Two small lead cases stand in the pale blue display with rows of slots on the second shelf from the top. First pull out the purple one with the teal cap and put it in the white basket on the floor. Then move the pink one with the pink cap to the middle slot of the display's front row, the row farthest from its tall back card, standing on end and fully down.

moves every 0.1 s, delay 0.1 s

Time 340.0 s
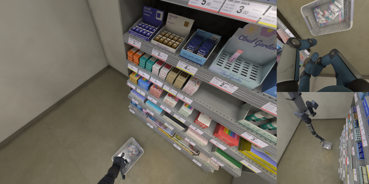C558 R467763234508597525405500530046t500469646i480500594m500531647r473500646e457639201

R500483500e504480513
R500486501e507481521
R500489501e505486514
R500493500e501492504
R500497499e500497499
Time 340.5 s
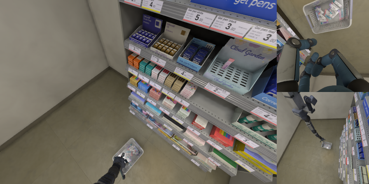C558 R467765234508597525405500530046t500469646i480500594m500531647r473500646e459639207

Re500500499
hold
hold
B500498500
B500490500
B499476500
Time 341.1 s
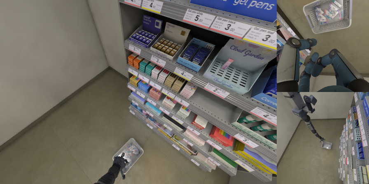C558 R467765234508597525405500530046t500469646i480500594m500531647r473500646e459639207

B498461500
B497450500
B497444500
B497443500
B497448500
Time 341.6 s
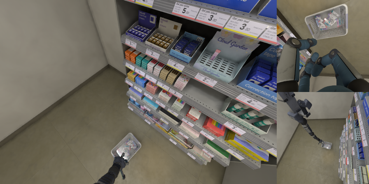C558 R467765234508597525405500530046t500469646i480500594m500531647r473500646e459639207

B498459499
R499500502 B499474499
B499489500
hold
hold
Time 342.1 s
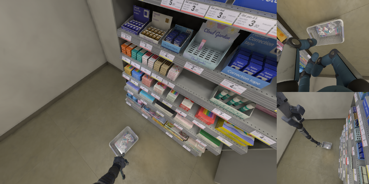C558 R467765234508597525405500530046t500469646i480500594m500531647r473500646e459639208

hold
hold
hold
R503497510501501500500
R506493521503502500500
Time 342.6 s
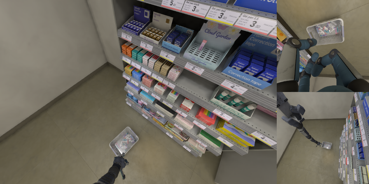C558 R467765234508597525405500530046t500469646i480500594m500531647r473500646e459639207

R510490534504502501500
R513487542505503501500
R516484549507504501500
R515483549507503501500
R516482549507503501500
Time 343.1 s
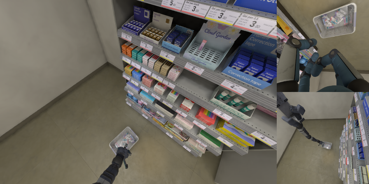C558 R474758255508594533407495535046t500469646i480500594m500531647r473500646e459639208

R516482549506503502500
R517481548506503502500
R517479547507503502500
R518477546507503501500
R518476544506503501500
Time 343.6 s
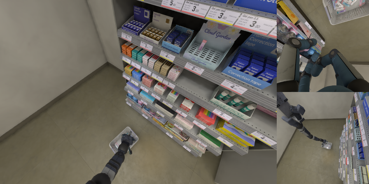C558 R483748281507590544409488539046t500469646i480500594m500531647r473500646e463638216

R519474544506502501500
R520472542506502501500
R521470540506502500500
R521468539506502500500
R521467538506502500500
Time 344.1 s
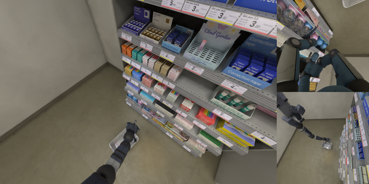C558 R493733304509584553411483542046t500469646i480500594m500531647r473500646e467637224

R522466537506502500500
R522464535506501500500
R522463532506501499500
R522462530506501499500
R522461530506502499500
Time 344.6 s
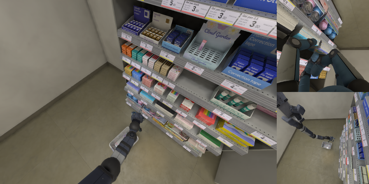C558 R505714323511578562412479542046t500469646i480500594m500531647r473500646e472634231

R524459528506502498500
R524458526505501498500
R523457524505501498500
R523456523505501498500
R523456520505501497500
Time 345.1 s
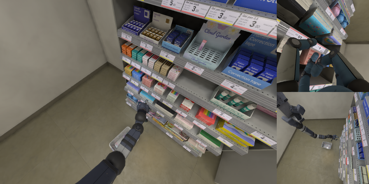C558 R518691338515571569412478542046t500469646i480500594m500531647r473500646e478631237

R523454518505502497500
R522454516505502497500
R523453514505502496500
R523452512505502496500
R522452511504502496500
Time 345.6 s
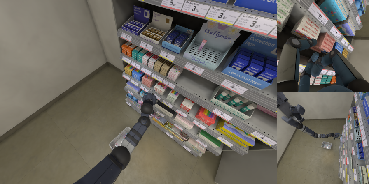C558 R530666346522564574412479543046t500469646i480500594m500531647r473500646e483627242

R522451508504502496500
R522450506504502496500
R521451503504502495500
R520450502504502494500
R519450500504503494500
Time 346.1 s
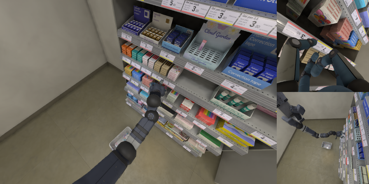C558 R542639350530556578412483545046t500469646i480500594m500531647r473500646e490622247

R519449499504503495500
R519449496504504495500
R519449493504504494500
R517450492504504493500
R517450490504504493500
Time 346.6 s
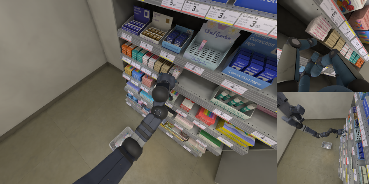C558 R552611348540546579414489550046t500469646i480500594m500531647r473500646e497617251

R516450488504505494500
R515450486504505494500
R514450484504505493500
R514451483503506493500
R514452488504506493500
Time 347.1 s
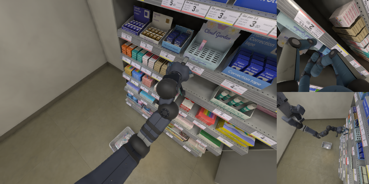C558 R561584340553535578418496557046t500469646i480500594m500531647r473500646e504610253

R516454496504505493500
R517462509504503494500
R519470520504502495500
R518479522504502497500
R515485520503501497500
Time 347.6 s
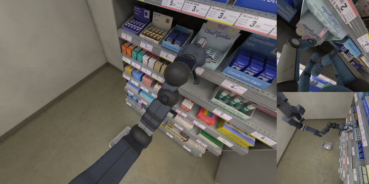C558 R570563344560523576421500562046t500469646i480500594m500531647r473500646e506601261

R509492512
R503498505
hold
R500501500
R501501500
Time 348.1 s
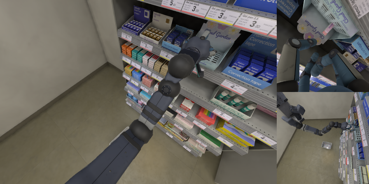C558 R573560348561521577422500562046t500469646i480500594m500531647r473500646e506596264

R505504506
R510508513
R515512520
R519515524
R521515526
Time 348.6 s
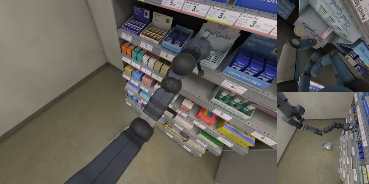C558 R578564355561521577422500562046t500469646i480500594m500531647r473500646e507594266

R520513525
R517509521
R514505517
R511502515
R509500512
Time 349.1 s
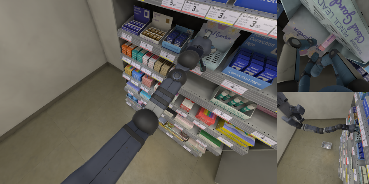C558 R587570366561521576422500562046t500469646i480500594m500531647r473500646e510583270

R505500507
R502500502
hold
hold
Rt500509502m500494501
hold
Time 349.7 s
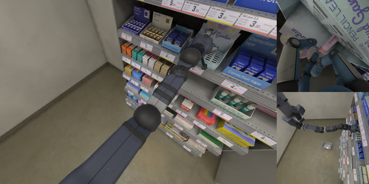C558 R589569369561521577422500562046t500469646i480500594m500531647r473500646e511577271

Rt500511500m500494501
Rt500509499m500493500
Rm500492499
Rm500491498
hold
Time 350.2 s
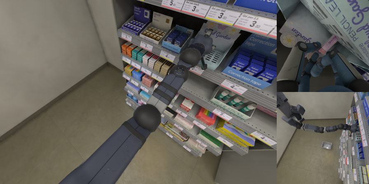C558 R589570369561521577422500562022t500483647i480500594m500522648r473500646e511577271

hold
Rt500500499
Rm500496499
Rt500501498m500495499
Rt500502498m500495499
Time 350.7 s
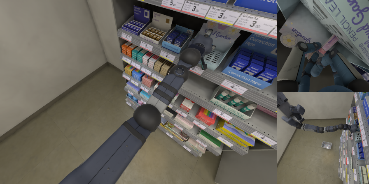C558 R589570369561521577422500562017t500483647i480500594m500517647r473500646e511577271

R500499500t500504498
R500496500t500505499
R500491500
R500487500
R500485500
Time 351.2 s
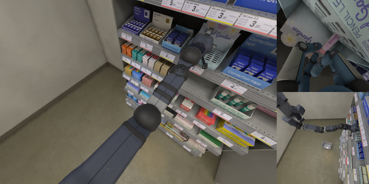C558 R589568369561521576422500562015t500484646i480500594m500516647r473500646e511576271

R500485500
R500487499
R499491493
R498495485
R497500478
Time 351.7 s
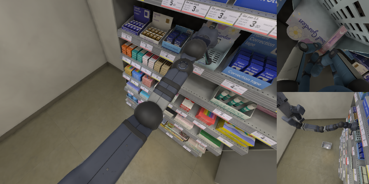C558 R589561368561521577422500562015t500485647i480500594m500516648r473500646e512573272

R497501475
R496501476
R497501480
R498501486
R499501491
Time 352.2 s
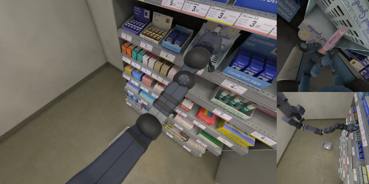C558 R587561356561521576422500562015t500485647i480500594m500516648r473500646e513585266

hold
hold
hold
hold
R501500500500498501500
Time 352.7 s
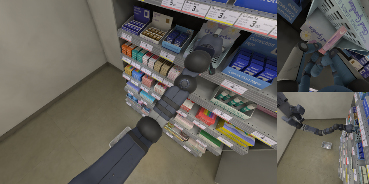C558 R587561353561521576422500562015t500485647i480500594m500516648r473500646e513587264

R501500500500495502500
R501501500500495501500
R500502500500496501500
hold
hold
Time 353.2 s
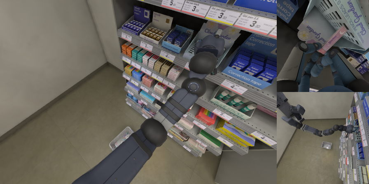C558 R587562354556522580418499557015t500485646i480500594m500516648r473500646e517585262

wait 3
R501500500
R501501500
R501502499
hold
R500502500
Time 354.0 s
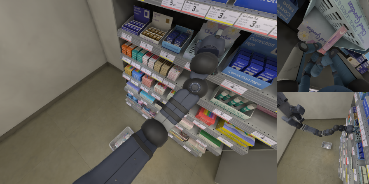C558 R587562353555522580418499557015t500485646i480500594m500516648r473500646e517585261

R500503501
hold
hold
hold
R500500499
R500498499
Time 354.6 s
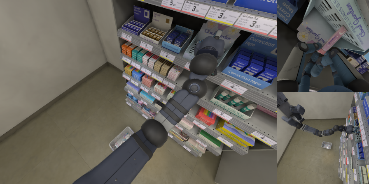C558 R587563354555522580418499557015t500485646i480500594m499516648r473500646e517586261

R500496500
R500495500
hold
R500499500
hold
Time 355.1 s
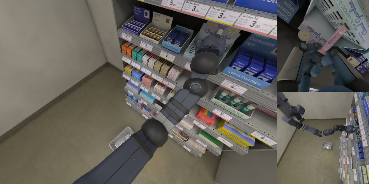C558 R587561353555522580418499557015t500485646i480500594m500516648r473500646e517585261

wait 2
R500501500501500501500
hold
R500501499501500501500
hold
R500500500
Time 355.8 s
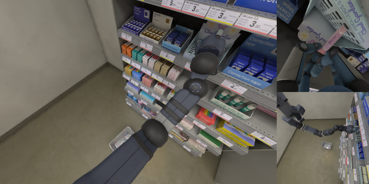C558 R587562353555522581418497557015t500485646i480500594m500516648r473500646e517585261

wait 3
R500501500
hold
R499502500
R499502500
R500503500
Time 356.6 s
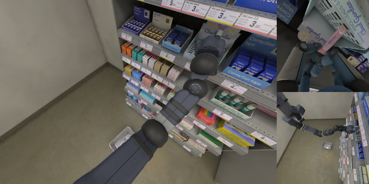C558 R587562353555522581418497557015t500485646i480500594m500516648r473500646e517585261

R500502500
R500502500
hold
hold
hold
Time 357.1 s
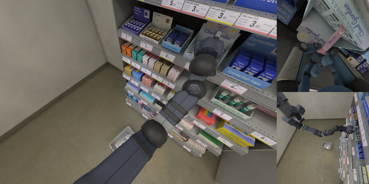C558 R587563353555522581418497557015t500485646i480500594m500516648r473500646e517586261

R500504499
R500508499
R499510499
R499509499
R499507500
R500507500
